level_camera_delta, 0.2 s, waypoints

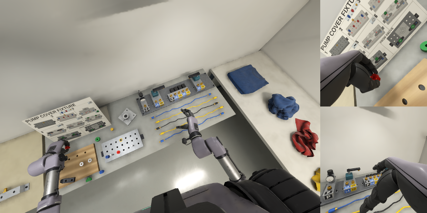R 133 675 177, -48 75 45, 32 -33 89, 96, tips 15 -12 123, 26 105 124, 5 106 125, -16 106 122, -40 102 103. L -665 817 5, -19 98 -6, 30 0 -96, 16, tips 15 -30 124, 22 -60 125, 5 -62 125, -12 -43 55, -28 -40 51. Base. Camera 1765, 0 93 36, 100 0 0

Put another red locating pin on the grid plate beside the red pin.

R501500499 L501500499500501501486t501489497i499508497m500506498r500501501l500501501 B442457390
